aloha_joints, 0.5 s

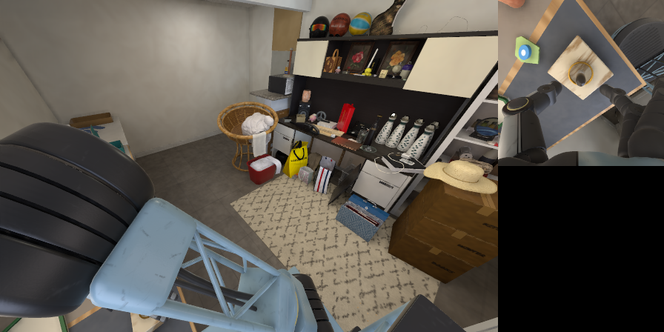R joints -70 29 -24 124 23 31 160, 401 403 131, 0 0 -100, -66 -75 0, 70, tips 0 -48 176, 30 124 157, 0 46 178, -30 124 157. Torso joints 526. Base. Camera 16 159 894, 71 -40 -58, -50 -87 0
[-1.219, 0.512, -0.417, 2.158, 0.399, 0.545, 2.800, 0.46, 0.000, -0.048, 0.176, 0.030, 0.124, 0.157, 0.000, 0.046, 0.178, -0.030, 0.124, 0.157, 0.526, 0.000, 0.000, 0.000]

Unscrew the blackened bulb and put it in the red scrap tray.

[-1.199, 0.586, -0.394, 2.163, 0.485, 0.478, 2.722, 0.30, 0.000, -0.036, 0.176, 0.030, 0.124, 0.157, 0.000, 0.035, 0.178, -0.030, 0.124, 0.157, 0.526, 0.000, 0.000, 0.000]
